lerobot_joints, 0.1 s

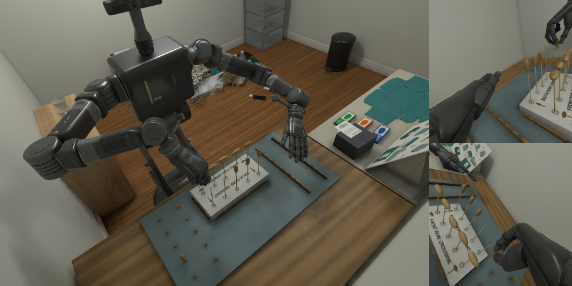R joints 98 47 -88 115 -110 66 -134, 479 -116 211, 1 0 -100, 89 46 1, 4, tips 16 37 124, 23 52 125, 6 60 126, -10 43 56, -22 42 51. L joints 33 52 -26 91 101 -53 -20, 519 240 116, 3 -55 -84, -81 47 -34, 29, tips 56 -104 74, 27 -143 97, 4 -153 102, -18 -145 97, -40 -123 85. Torso joints 301. Base. Camera 929 -308 878, -59 35 -72, 60 80 -10
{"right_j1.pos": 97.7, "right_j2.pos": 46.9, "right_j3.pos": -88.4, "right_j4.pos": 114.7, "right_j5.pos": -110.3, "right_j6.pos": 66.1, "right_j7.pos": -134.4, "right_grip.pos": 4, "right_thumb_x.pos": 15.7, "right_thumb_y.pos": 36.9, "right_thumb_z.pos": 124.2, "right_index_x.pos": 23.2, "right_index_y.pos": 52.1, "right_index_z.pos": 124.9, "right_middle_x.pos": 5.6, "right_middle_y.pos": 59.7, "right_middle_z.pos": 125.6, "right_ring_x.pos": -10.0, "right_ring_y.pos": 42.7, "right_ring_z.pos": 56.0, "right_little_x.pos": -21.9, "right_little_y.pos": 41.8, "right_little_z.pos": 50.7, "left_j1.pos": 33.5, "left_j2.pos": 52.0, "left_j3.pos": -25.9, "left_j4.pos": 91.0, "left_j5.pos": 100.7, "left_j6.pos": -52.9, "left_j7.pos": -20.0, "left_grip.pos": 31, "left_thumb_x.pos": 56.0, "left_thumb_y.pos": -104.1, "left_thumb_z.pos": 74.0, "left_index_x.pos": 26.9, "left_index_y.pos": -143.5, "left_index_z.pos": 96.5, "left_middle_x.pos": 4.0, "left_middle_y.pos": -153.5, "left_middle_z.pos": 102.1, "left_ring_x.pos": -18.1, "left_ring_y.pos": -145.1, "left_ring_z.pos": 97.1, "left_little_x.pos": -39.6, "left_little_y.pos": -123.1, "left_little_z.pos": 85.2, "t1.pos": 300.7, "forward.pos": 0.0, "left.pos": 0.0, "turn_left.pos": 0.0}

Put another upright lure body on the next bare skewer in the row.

{"right_j1.pos": 98.6, "right_j2.pos": 37.5, "right_j3.pos": -88.1, "right_j4.pos": 106.3, "right_j5.pos": -108.3, "right_j6.pos": 65.6, "right_j7.pos": -137.0, "right_grip.pos": 0, "right_thumb_x.pos": 15.1, "right_thumb_y.pos": 47.8, "right_thumb_z.pos": 120.8, "right_index_x.pos": 23.2, "right_index_y.pos": 50.1, "right_index_z.pos": 123.9, "right_middle_x.pos": 5.6, "right_middle_y.pos": 51.4, "right_middle_z.pos": 122.1, "right_ring_x.pos": -10.2, "right_ring_y.pos": 43.0, "right_ring_z.pos": 55.9, "right_little_x.pos": -21.5, "right_little_y.pos": 41.8, "right_little_z.pos": 50.6, "left_j1.pos": 33.2, "left_j2.pos": 51.7, "left_j3.pos": -25.9, "left_j4.pos": 90.6, "left_j5.pos": 100.8, "left_j6.pos": -52.9, "left_j7.pos": -20.5, "left_grip.pos": 30, "left_thumb_x.pos": 55.9, "left_thumb_y.pos": -103.6, "left_thumb_z.pos": 74.6, "left_index_x.pos": 27.2, "left_index_y.pos": -143.0, "left_index_z.pos": 96.6, "left_middle_x.pos": 4.3, "left_middle_y.pos": -152.9, "left_middle_z.pos": 102.4, "left_ring_x.pos": -18.0, "left_ring_y.pos": -144.9, "left_ring_z.pos": 97.5, "left_little_x.pos": -39.5, "left_little_y.pos": -122.5, "left_little_z.pos": 85.6, "t1.pos": 303.4, "forward.pos": 0.0, "left.pos": 0.0, "turn_left.pos": 0.0}
